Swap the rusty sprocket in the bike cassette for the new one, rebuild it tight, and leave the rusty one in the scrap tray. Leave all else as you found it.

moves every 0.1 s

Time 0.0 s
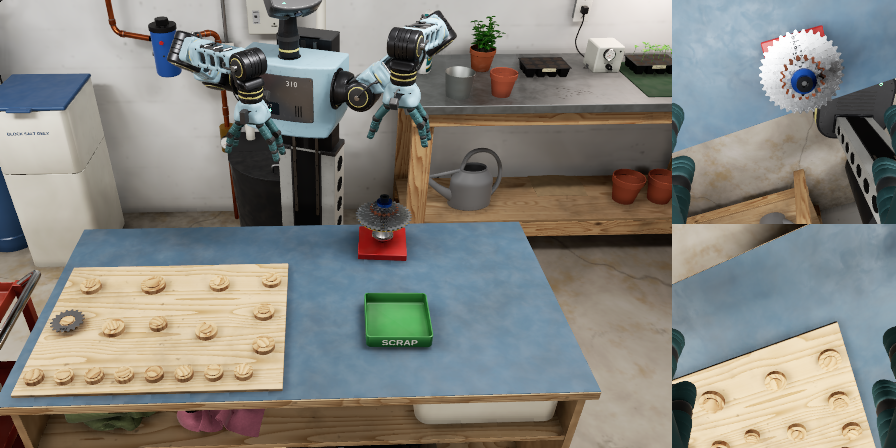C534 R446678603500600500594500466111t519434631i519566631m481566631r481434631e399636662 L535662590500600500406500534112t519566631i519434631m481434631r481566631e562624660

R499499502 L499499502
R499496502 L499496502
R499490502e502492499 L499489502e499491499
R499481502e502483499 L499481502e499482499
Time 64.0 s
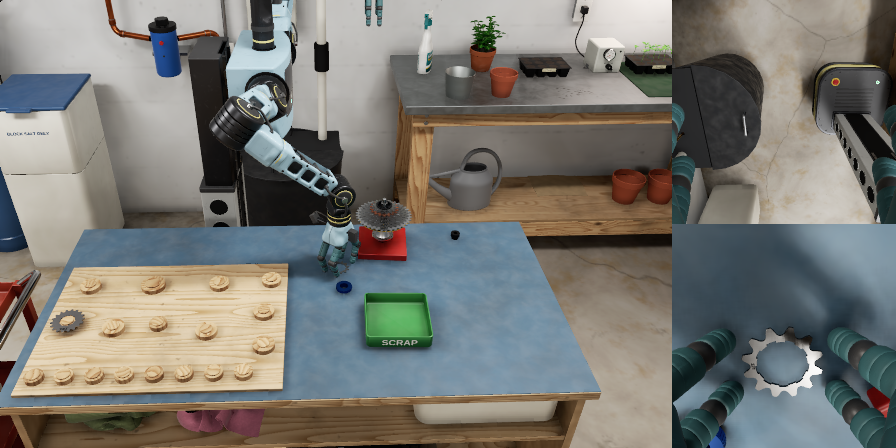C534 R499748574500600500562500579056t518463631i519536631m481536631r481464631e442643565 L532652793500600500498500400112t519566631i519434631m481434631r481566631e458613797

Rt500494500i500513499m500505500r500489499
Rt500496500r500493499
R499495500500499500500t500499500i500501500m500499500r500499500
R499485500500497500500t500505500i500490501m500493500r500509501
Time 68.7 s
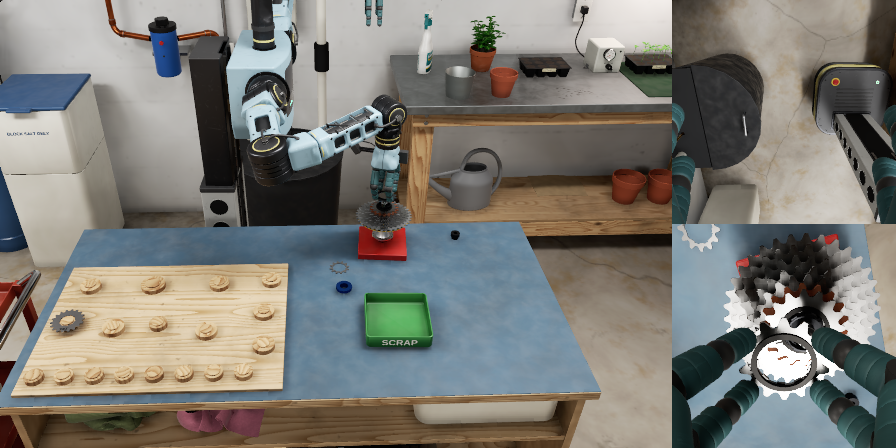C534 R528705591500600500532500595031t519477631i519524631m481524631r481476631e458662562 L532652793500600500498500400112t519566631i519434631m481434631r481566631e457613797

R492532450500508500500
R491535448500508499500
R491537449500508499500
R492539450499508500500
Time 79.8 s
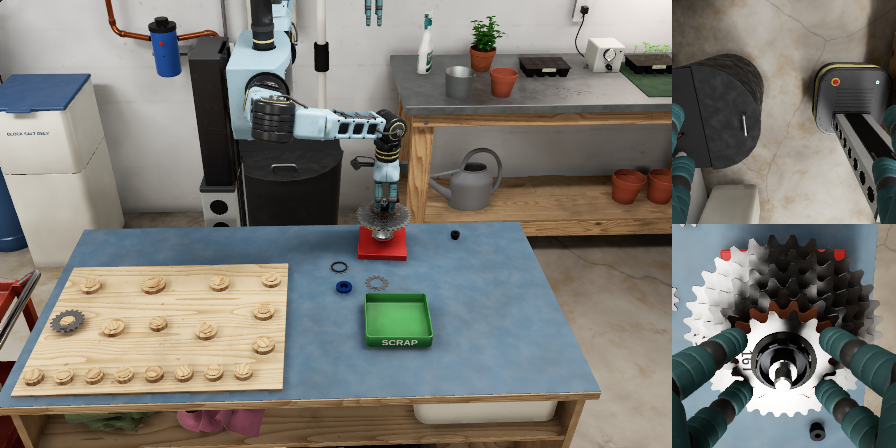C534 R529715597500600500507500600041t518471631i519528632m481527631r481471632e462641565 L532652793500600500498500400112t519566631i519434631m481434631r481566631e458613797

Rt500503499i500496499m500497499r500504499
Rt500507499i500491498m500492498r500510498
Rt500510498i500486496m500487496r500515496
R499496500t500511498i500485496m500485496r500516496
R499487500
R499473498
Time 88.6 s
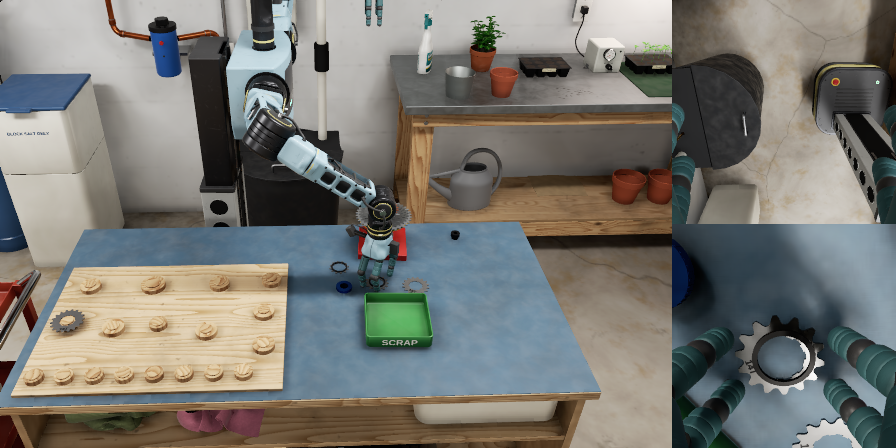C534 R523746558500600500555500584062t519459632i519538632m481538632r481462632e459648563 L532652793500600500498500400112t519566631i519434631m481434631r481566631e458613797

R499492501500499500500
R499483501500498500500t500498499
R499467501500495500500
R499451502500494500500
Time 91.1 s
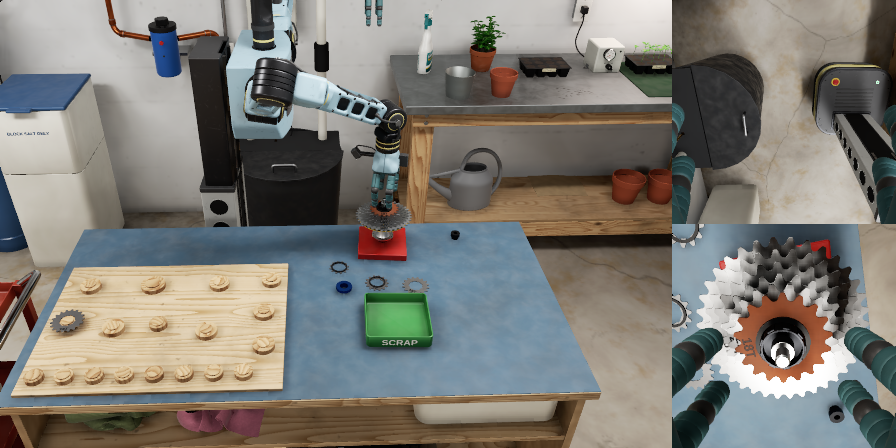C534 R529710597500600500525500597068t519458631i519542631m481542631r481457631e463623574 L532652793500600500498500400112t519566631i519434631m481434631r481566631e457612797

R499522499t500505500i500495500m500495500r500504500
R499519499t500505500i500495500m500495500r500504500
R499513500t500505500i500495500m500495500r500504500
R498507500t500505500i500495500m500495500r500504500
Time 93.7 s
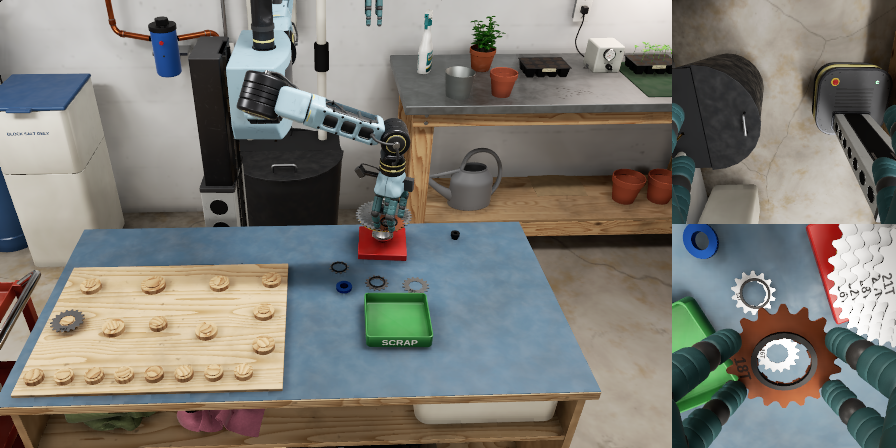C534 R529708563500600502544499590047t518468631i519532631m481532631r481468631e456629569 L532652793500600500498500400112t519566631i519434631m481434631r481566631e457613797

R498533439498512500500e510527489
R499533439498512500500e513529490
R499533439499513500500e516532491
R499532441499512500500e519533493
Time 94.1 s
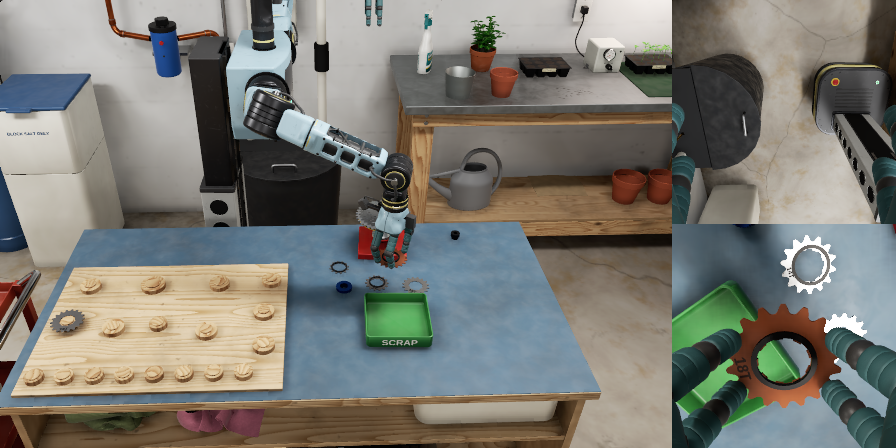C534 R529719542500600501556499583047t518468631i519532631m481532631r481468631e460639566 L532652793500600500498500400112t519566631i519434631m481434631r481566631e457613797

R498531443499512500500e523530497
R497527451498510500500
R497520463498508499500
R498513476498505499500
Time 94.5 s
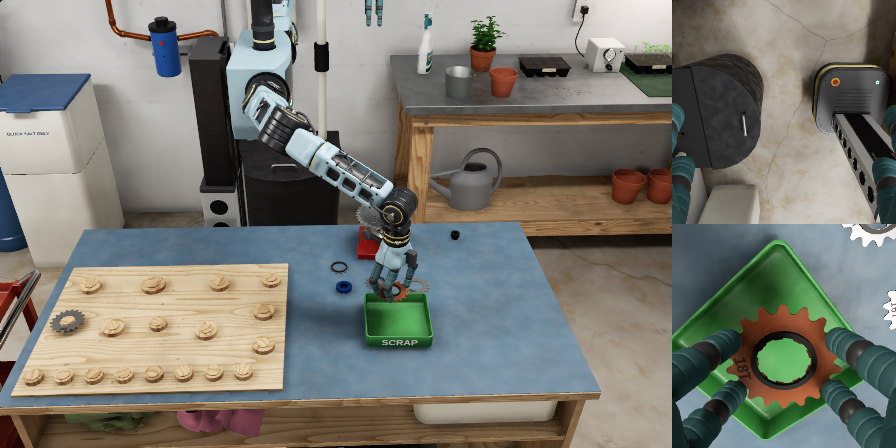C534 R528728525500600501566499575047t518468631i519532631m481532631r481468631e468648565 L532652793500600500498500400112t519566631i519434631m481434631r481566631e457613797

R499506488
hold
hold
hold
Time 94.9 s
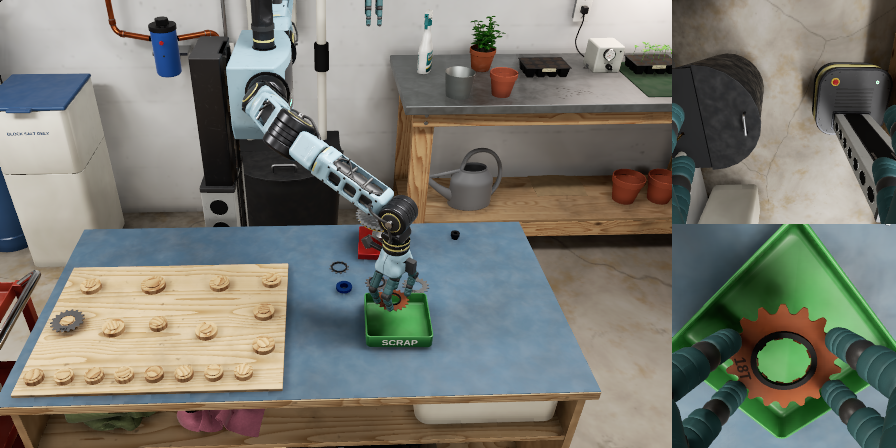C534 R528730522500600500568500574047t518468631i519532631m481532631r481468631e470649565 L532652793500600500498500400112t519566631i519434631m481434631r481566631e457613797

hold
R499496505
R499495508
R499508508
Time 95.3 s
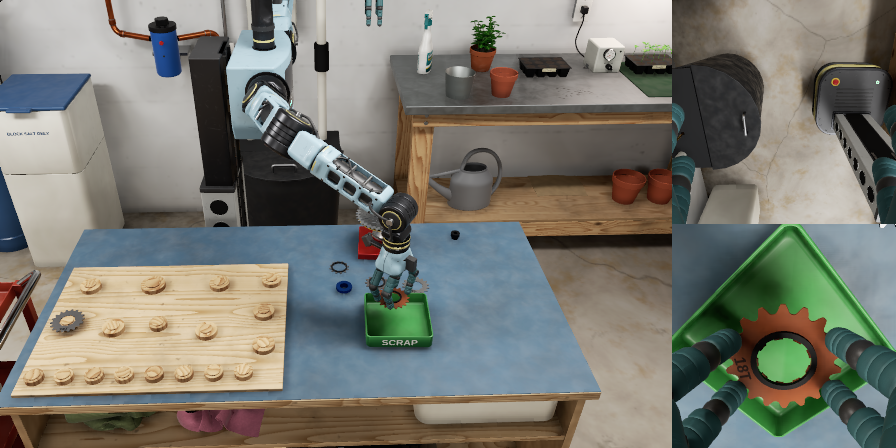C534 R528729523500600500568500574047t518468631i519532631m481532631r481468631e469649565 L532652793500600500498500400112t519566631i519434631m481434631r481566631e457613797

R499525506
R499538503
R499542501
R499535501
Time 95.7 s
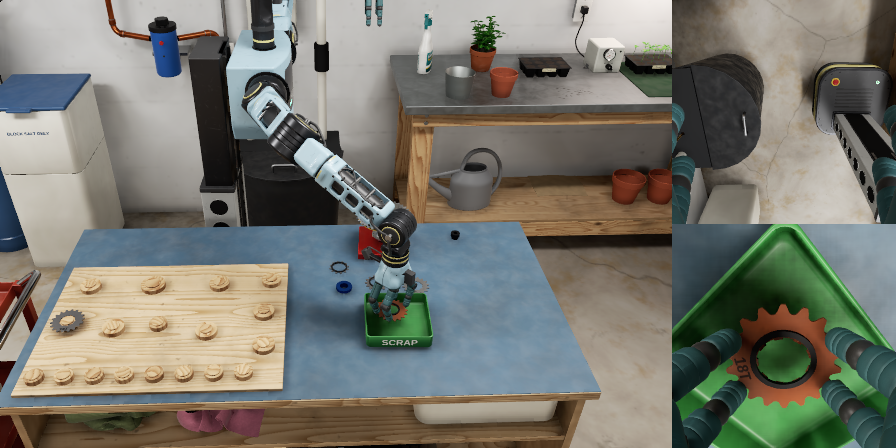C534 R528742524500600500568500574047t518468631i519532631m481532631r481468631e472652566 L532652793500600500498500400112t519566631i519434631m481434631r481566631e457613797

R499524501
R498513501
R498505501
hold
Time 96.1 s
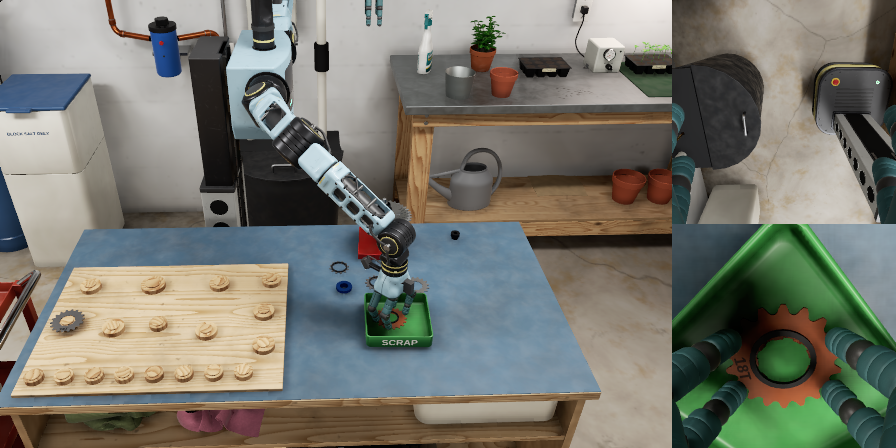C534 R528747524500600500568500574047t518468631i519532631m481532631r481468631e475655566 L532652793500600500498500400112t519566631i519434631m481434631r481566631e457613797

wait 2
Rt500508499i500487498m500487498r500513498
Rt500501500i500497499m500497499r500503499
Rt500492500i500508500m500507500r500493500
Rt500489500i500511500m500511500r500489500
Rt500489500i500513500m500512500r500488500
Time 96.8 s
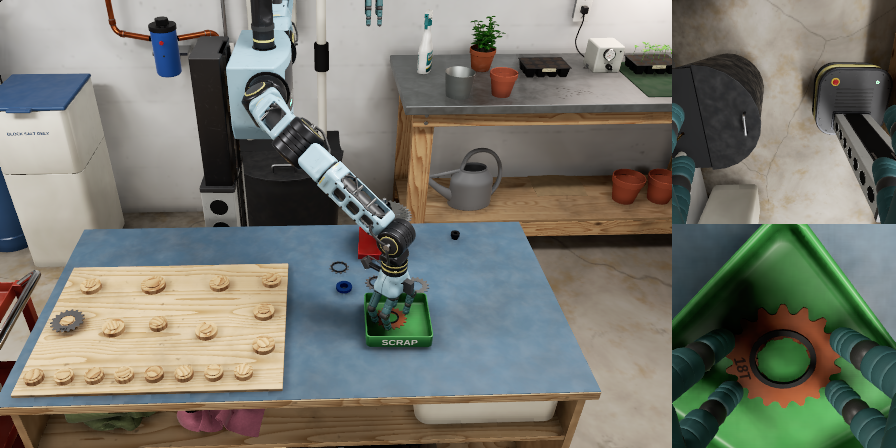C534 R528747524500600500568500574059t518462631i519536631m481537631r481463631e475655566 L532652793500600500498500400112t519566631i519434631m481434631r481566631e457613797

Rt500495500i500508500m500507500
Ri500506500r500497500
hold
R499494501500501500500
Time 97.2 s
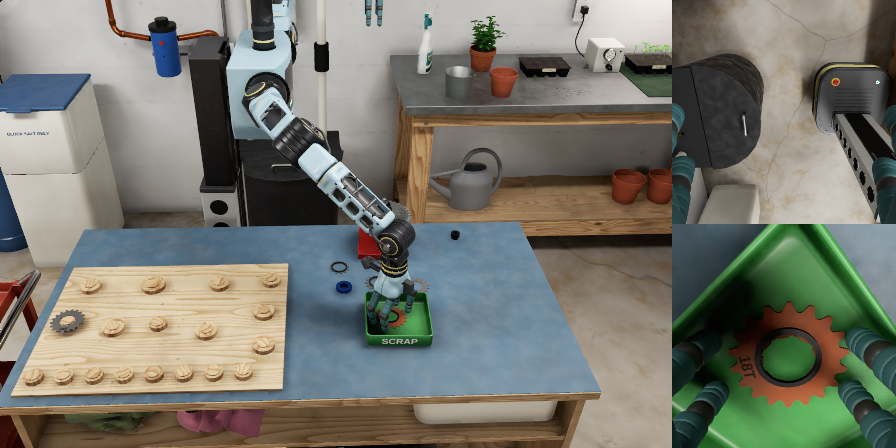C534 R528747524500600500568500574071t518457631i519544631m481543631r481456631e475655566 L532652793500600500498500400112t519566631i519434631m481434631r481566631e457613797

R499485501500503500500r500501500
R498469500500506500500i500499500
R495452500500509500500e479480496
R486447497500510500500i500498500e470481494
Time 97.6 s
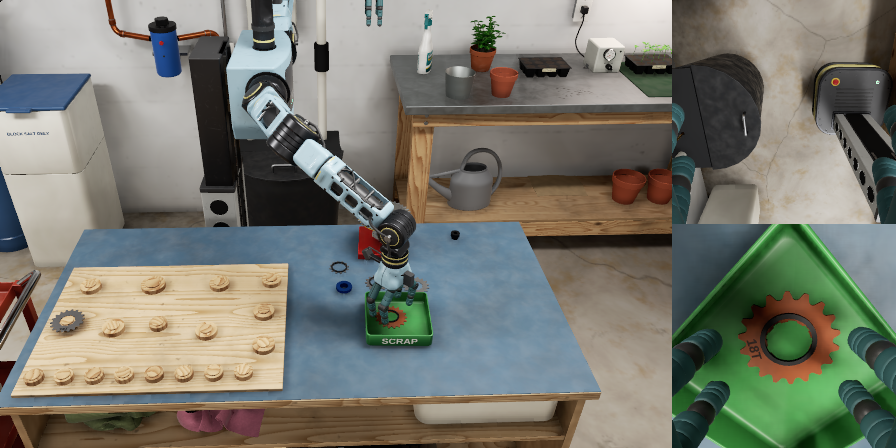C534 R528738524500600500572500569072t518457631i519545631m481543631r481457631e471652565 L532652793500600500498500400112t519566631i519434631m481434631r481566631e457613797

R472455494500511500500e465481494
R460467491500511501500e462480497
R448480488500511501500e464475500
R438489485501512501500e467471504
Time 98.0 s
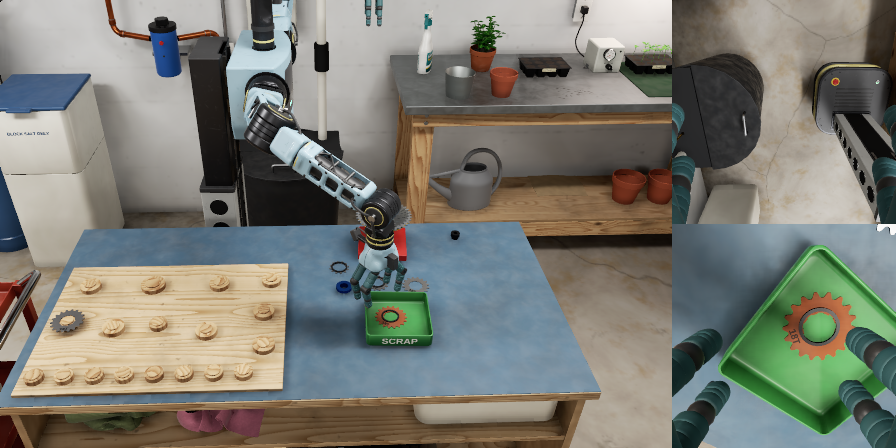C534 R517725521501600499580500560071t518457631i519544631m481543631r481457631e458644564 L532652793500600500498500400112t519566631i519434631m481434631r481566631e457613797

R431494482501513501500e469469508
R428495481500514501500
R428495481500514501500
R428495482500514501500
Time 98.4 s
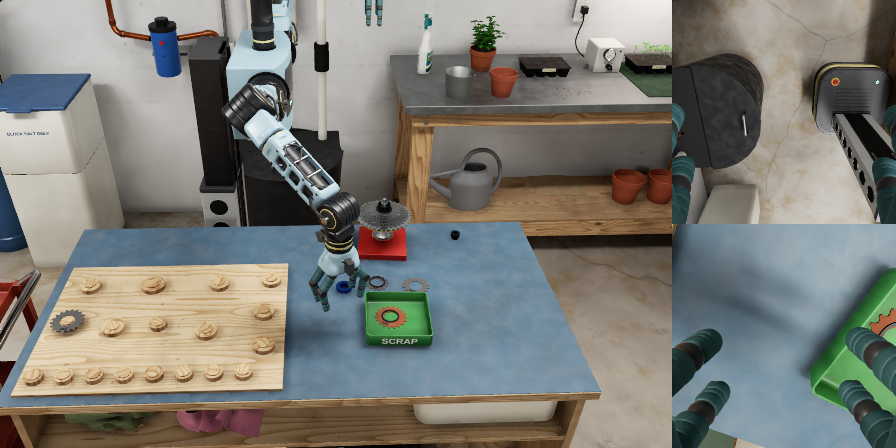C534 R494724516501600500588499547071t518457631i519544631m481543631r481457631e448635567 L532652793500600500498500400112t519566631i519434631m481434631r481566631e458613797

R429495482500514501500
R429495481500514501500e479489507
R429495481500513501500e478494506
R430495481500513501500e474501505
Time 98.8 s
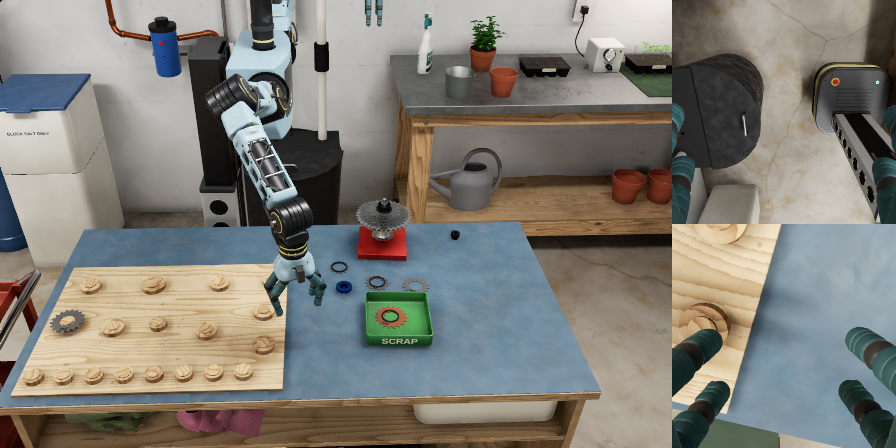C534 R470722509501600500595499532071t518457631i519544631m481543631r481457631e440631569 L532652793500600500498500400112t519566631i519434631m481434631r481566631e458612797

R432496482500513501500e473506504
R437496483500512501500e473510503
R449497487500509501500e478510502
R464498492500507501500e484509501
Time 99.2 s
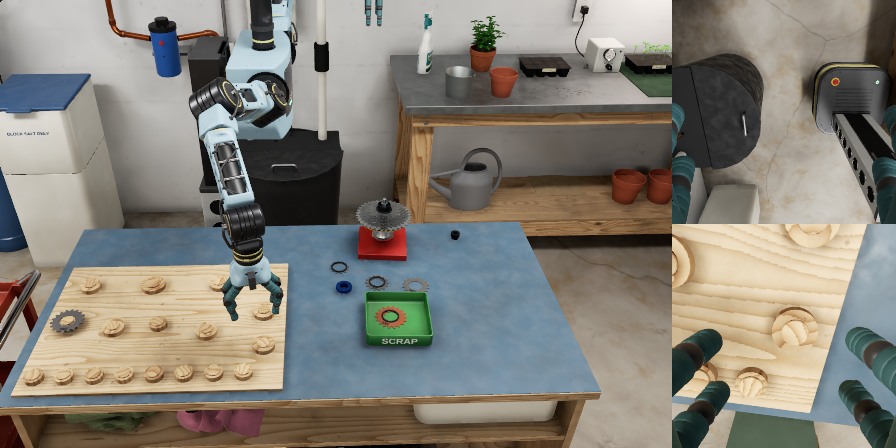C534 R449721504501600500598499519071t518457631i519544631m481543631r481457631e430634570 L532652793500600500498500400112t519566631i519434631m481434631r481566631e458612797

R480499496e492505501
Re498501501
hold
hold
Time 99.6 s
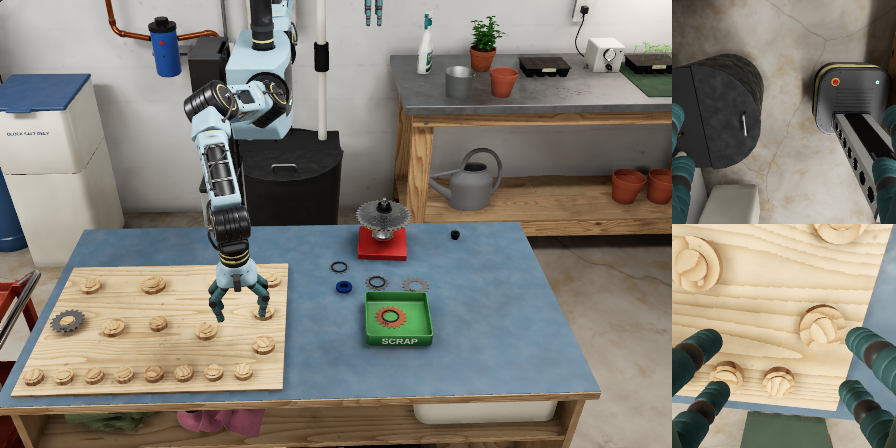C534 R444721503500600500599500515071t518457631i519544631m481543631r481457631e428635571 L532652793500600500498500400112t519566631i519434631m481434631r481566631e458613797

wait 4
R500499501
hold
hold
hold
B497500497
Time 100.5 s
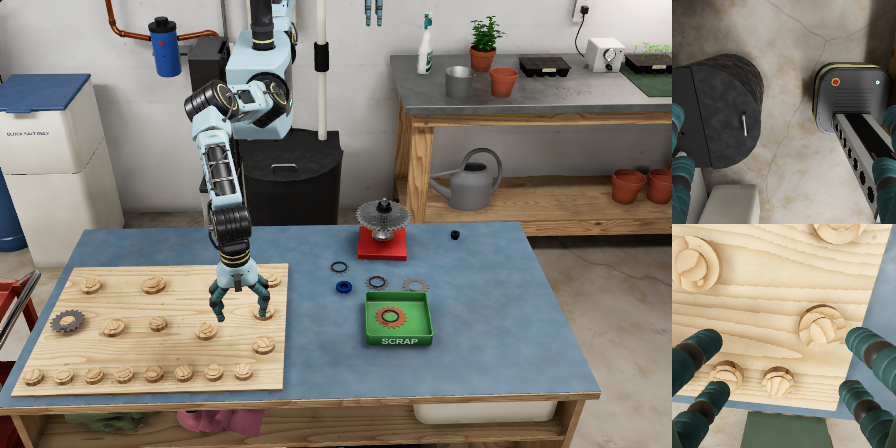C534 R444721503500600500599500515071t518457631i519544631m481543631r481457631e429635571 L532652793500600500498500400112t519566631i519434631m481434631r481566631e458613797

B487500489
B473501477
B461502465
B451503457
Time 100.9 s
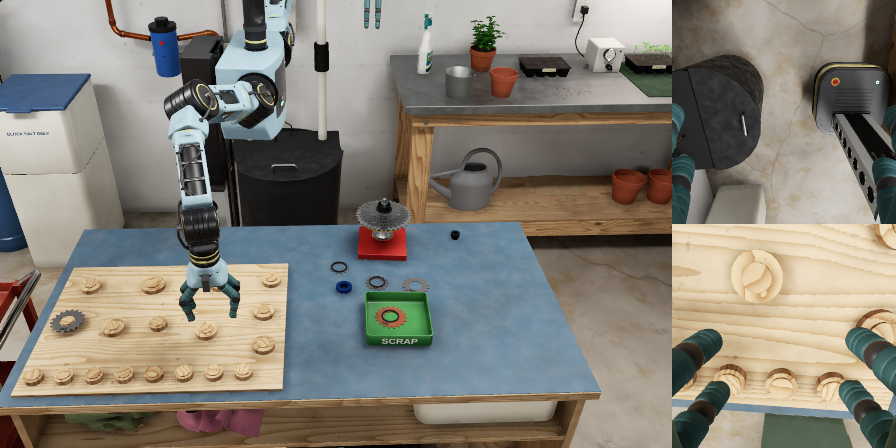C534 R423721503499600501600501509071t518457631i519544631m481543631r481457631e410635572 L530652787499600500491500400112t519566631i519434631m481434631r481566631e453613797

B444504452
B442504449
B444504450
B449503455
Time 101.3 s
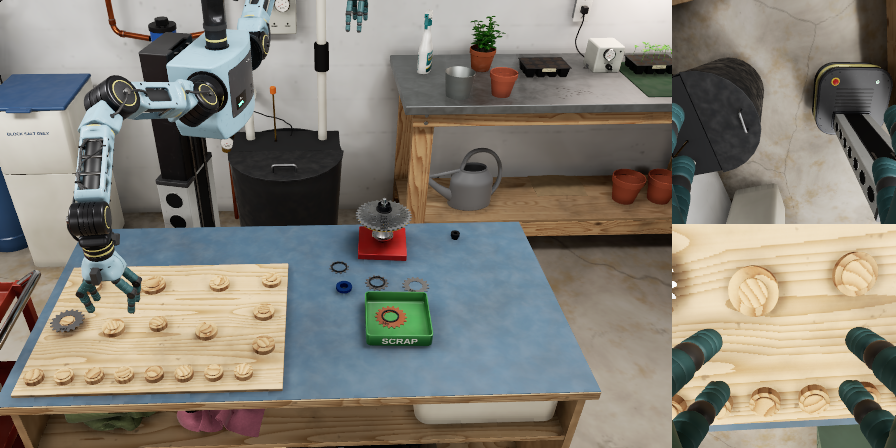C534 R368721510500600500600500494071t518457631i519544631m481543631r481457631e368635580 L516652775500600500476500403112t519566631i519434631m481434631r481566631e445613795

B458503462
B469502472
B482501484
hold
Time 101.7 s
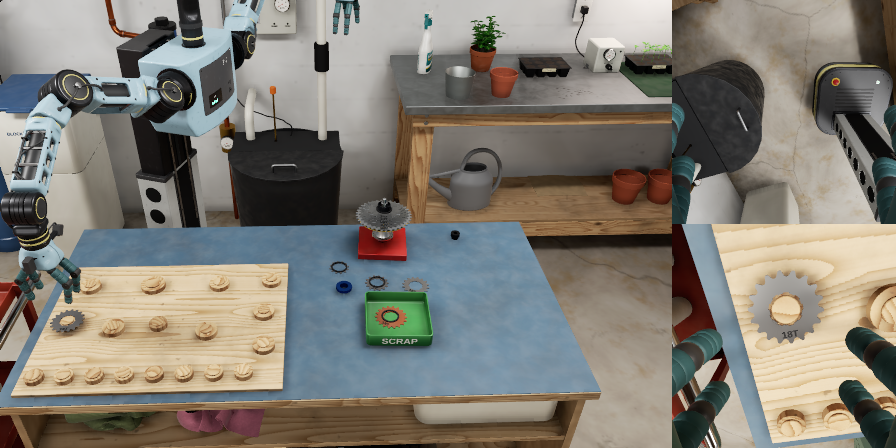C534 R338721519501600500599499485071t518457631i519544631m481543631r481457631e344635588 L508651769500600500468500405112t519566631i519434631m481434631r481566631e441612795

hold
hold
hold
hold
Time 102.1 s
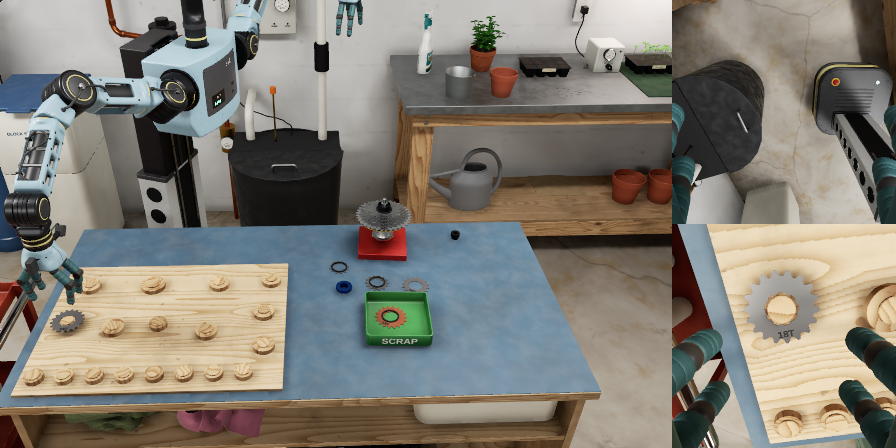C534 R340721518500600501599500485071t518457631i519544631m481543631r481457631e345635588 L511652768499600500468500405112t519566631i519434631m481434631r481566631e441613795

hold
hold
hold
hold
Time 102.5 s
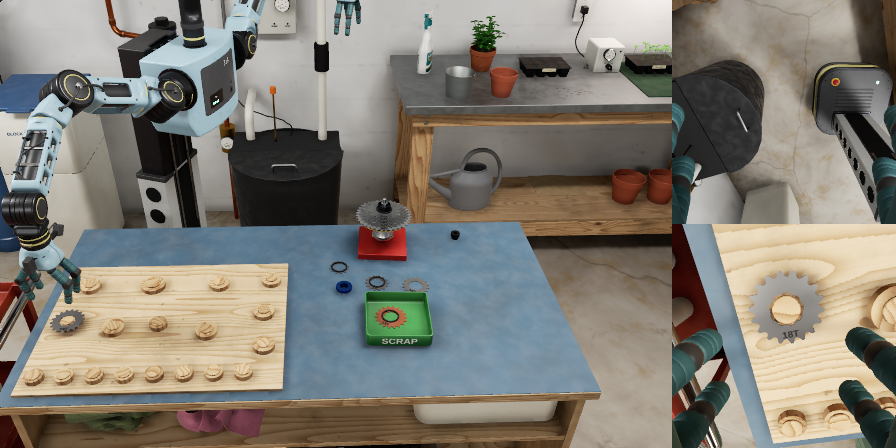C534 R339721518500600500599500485071t518457631i519544631m481543631r481457631e344635588 L510652768500600500468500405112t519566631i519434631m481434631r481566631e440613795

R501507502500498500500
R500516504500495500500
R501529506499491500500
R502538507499488500500
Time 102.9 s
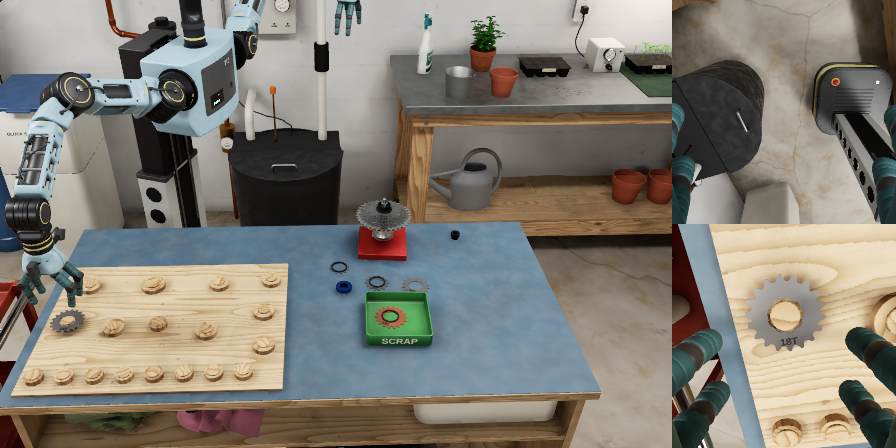C534 R339726519500600500599500490071t518457631i519544631m481543631r481457631e344637587 L510652768500600500468500405112t519566631i519434631m481434631r481566631e440613795

R502535506500489500500
R502526505500491500500
R501514503
hold
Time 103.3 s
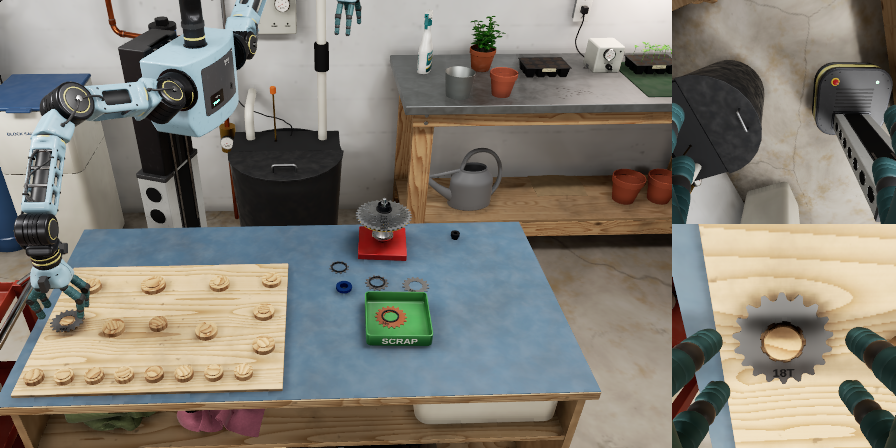C534 R340736521500600500600500501071t518457631i519544631m481543631r481457631e344641586 L510652768500600500468500405112t519566631i519434631m481434631r481566631e440613795

hold
R500500501
hold
hold
R499508501t500506500i500495500m500495500r500505500
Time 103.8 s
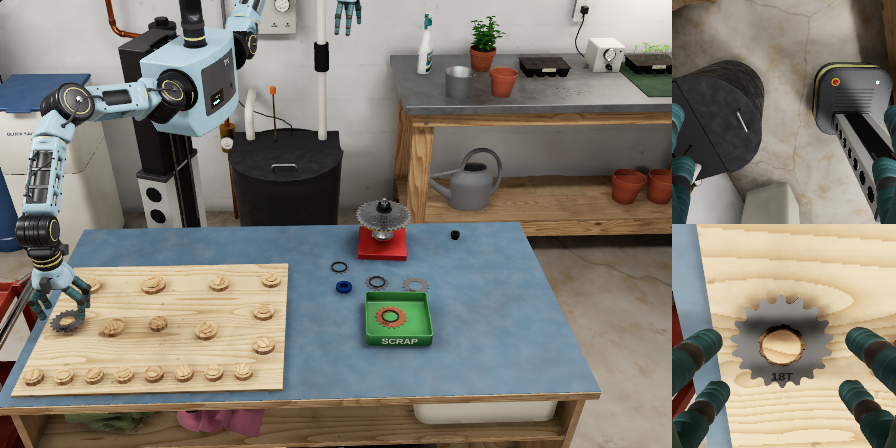C534 R340737521500600500600500502071t518457631i519544631m481543631r481457631e344641585 L510652768500600500468500405112t519566631i519434631m481434631r481566631e440613795

R498515501
R498517501t500505500i500495500m500495500r500505500
R499514501t500505500i500495500m500495500r500505500
Rt500505500i500495500m500495500r500505500
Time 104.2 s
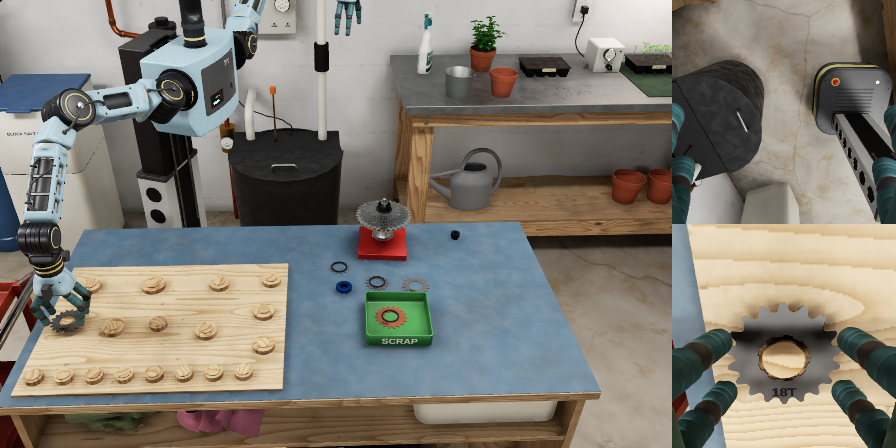C534 R340742521500600500600500502059t518463631i519538631m481538631r481462631e344644584 L510652768500600500468500405112t519566631i519434631m481434631r481566631e440613795

Rt500505500i500495500m500495500r500505500
R500500501t500505500i500495500m500495500r500505500
Rt500505500i500495500m500495500r500505500
Rt500505500i500495500m500495500r500505500
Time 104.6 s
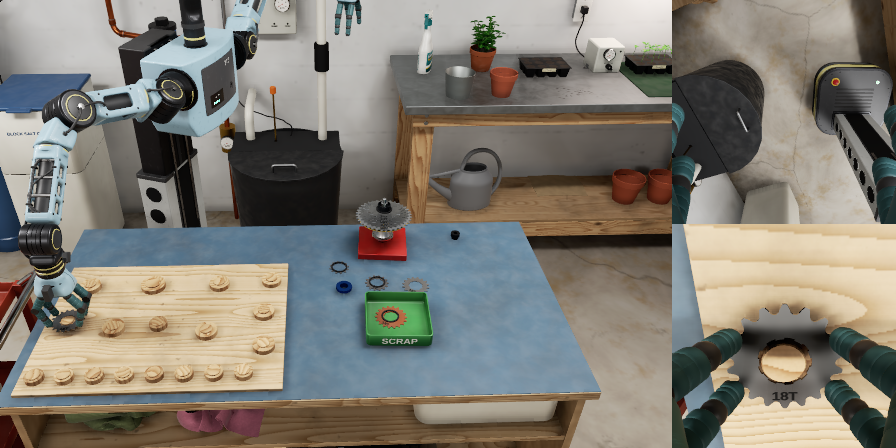C534 R340742521500600500600500502049t518469631i519534631m481534631r481467631e344645584 L510652769500600500468500405112t519566631i519434631m481434631r481566631e440613795

Rt500500501i500495500m500495500r500505500
Ri500499500m500499500r500505500
Rt500501500i500498500m500498500r500502500
Rt500505499i500493499m500493499r500507499
Rt500508498i500488498m500488498r500513497
R500497500t500510498i500485497m500485497r500515497
R500488500500501500500
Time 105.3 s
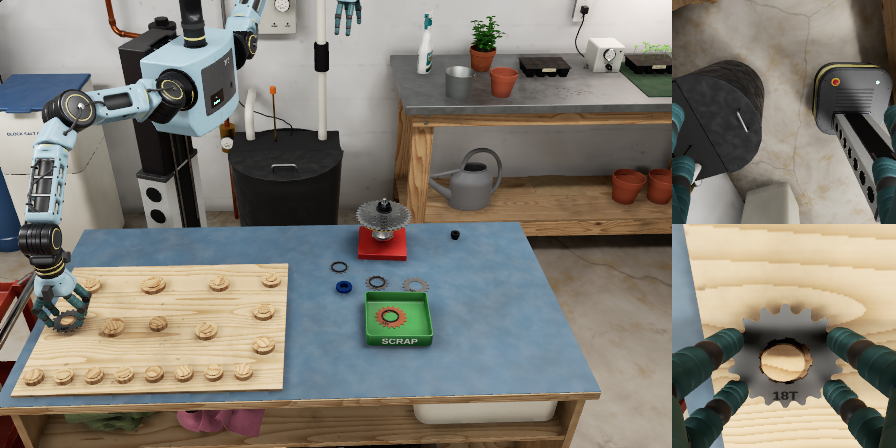C534 R340742521500600500600500502047t519469631i519533631m481533631r481469631e344645584 L510652768500600500468500405112t519566631i519434631m481434631r481566631e440613795

R506476504500502500500
R517465512500504500500e499468513
R531464521500505500500e502461516
R544469529500505500500e506460516
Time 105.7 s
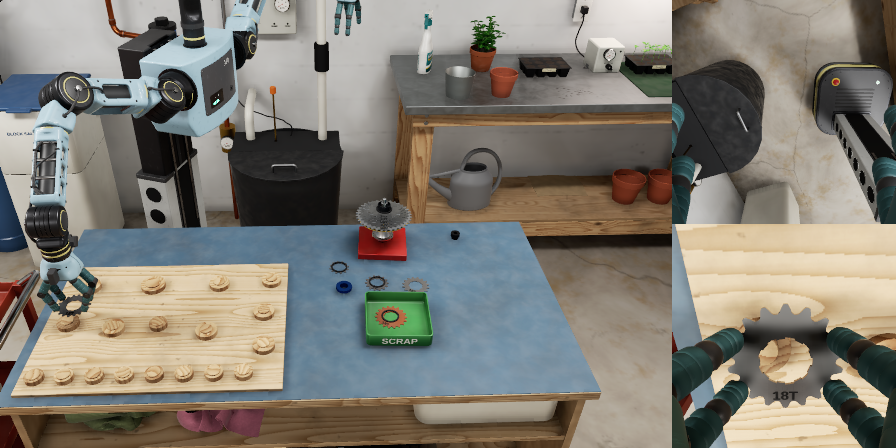C534 R347732525500600500600500497047t519469631i519533631m481533631r481469631e344636588 L510652768500600500468500405112t519566631i519434631m481434631r481566631e440612795

R552477533500505500500
R556482535500505499500
R557484536501506499500
R557484536501506499500
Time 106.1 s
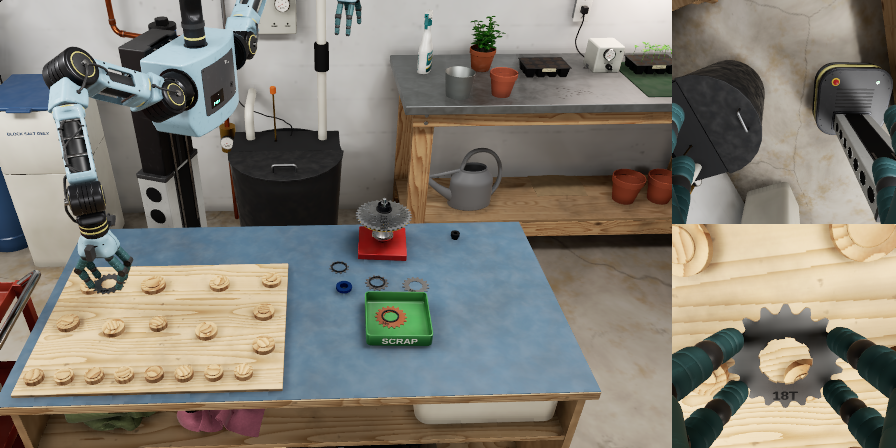C534 R366725536499600499600501490047t519469631i519533631m481533631r481469631e347624593 L510652768500600500468500405112t519566631i519434631m481434631r481566631e440612795

R557484537501506499500e519474510
R557484537501506499500e519476509
R557484537501506499500e511484508
R557484536501505499500e500495505
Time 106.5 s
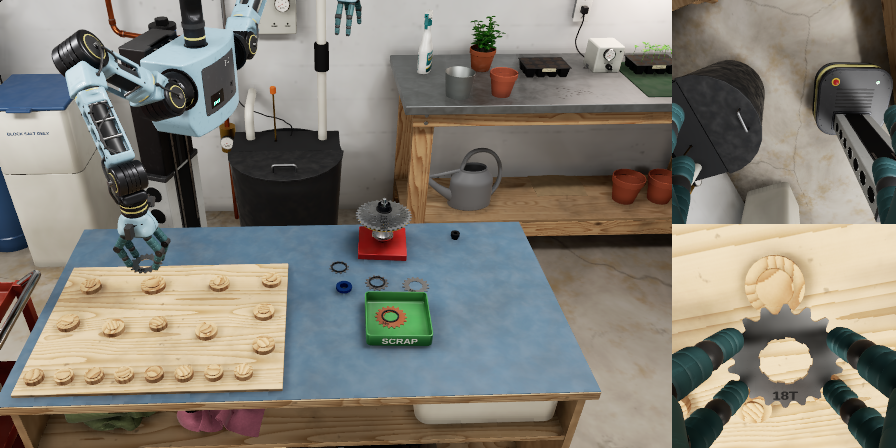C534 R386720547499600500599501483047t519469631i519533631m481533631r481469631e354616596 L510652768500600500468500405112t519566631i519434631m481434631r481566631e440612795

R556484536501505499500e492505501
R556484536500506499500e491511495
R556484535500506499500e497510491
R556484535500506499500e502513486
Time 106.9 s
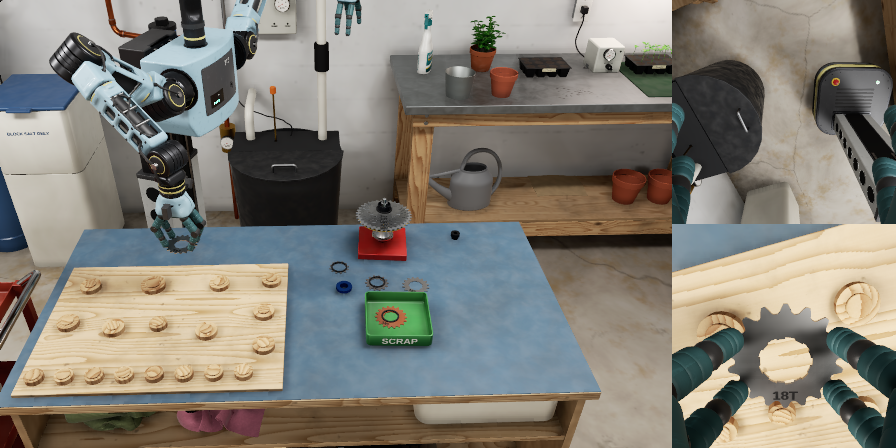C534 R405715559499600499597501477047t519469631i519533631m481533631r481469631e352617595 L510652768500600500468500405112t519566631i519434631m481434631r481566631e440612795

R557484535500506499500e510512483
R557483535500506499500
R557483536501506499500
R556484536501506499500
